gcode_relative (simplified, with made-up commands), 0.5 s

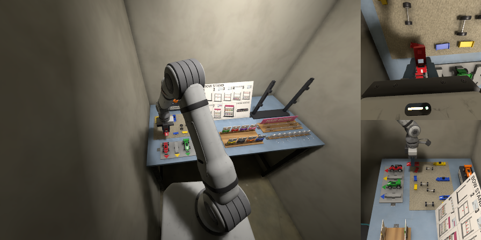R 531 219 878, -1 0 -100, 7 -100 0, 24. Base. Head -3 48. Camera 3 146 1563, 67 -3 -74, -5 -100 0

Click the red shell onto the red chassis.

G91 G1 X-89.5 Y4.3 Z-17.9 A0.0 B0.0 C0.0 S13.1
